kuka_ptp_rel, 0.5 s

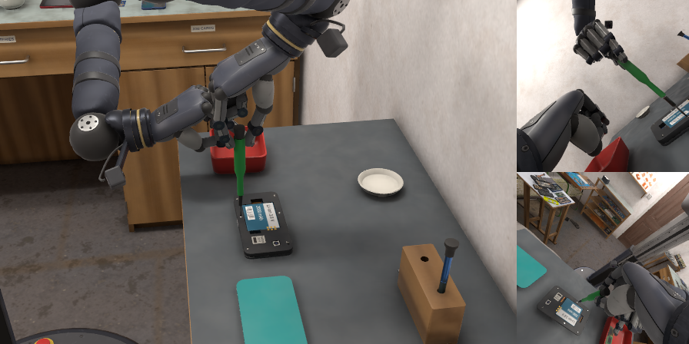R joints 75 16 -105 75 107 -96 -140, 429 -91 1022, -3 2 -100, -95 -31 2, 1, tips 15 37 124, 15 61 125, 7 45 63, -10 43 56, -22 42 51. L joints 13 10 -85 77 -82 -93 103, 419 22 961, 83 26 -49, -51 2 -86, 0, tips 21 -44 81, 17 -48 124, 6 -44 74, -10 -40 66, -23 -38 60. Torso joints 920. Base. Camera 509 -868 1489, -6 83 -56, 100 7 -1

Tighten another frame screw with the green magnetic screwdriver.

R: PTP_REL {A1 0.13, A2 0.06, A3 0.16, A4 0.18, A5 0.06, A6 -0.18, A7 0.15}
R: GRIP(0.0)
